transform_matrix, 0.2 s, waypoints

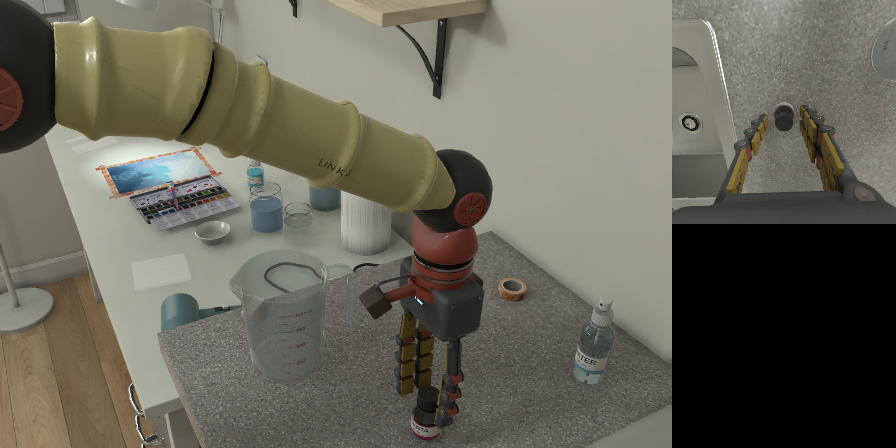R 829 -70 65, -1 0 -100, 0 100 0, 52. Camera 462 -545 667, 39 76 -52, 89 -46 0
matrix: -1.000 0.001 -0.006 0.829 0.001 1.000 0.001 -0.070 0.006 0.001 -1.000 0.065; gripper: 0.052

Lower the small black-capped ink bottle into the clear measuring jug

matrix: -1.000 0.000 -0.001 0.829 0.000 1.000 -0.001 -0.070 0.001 -0.001 -1.000 0.066; gripper: 0.000
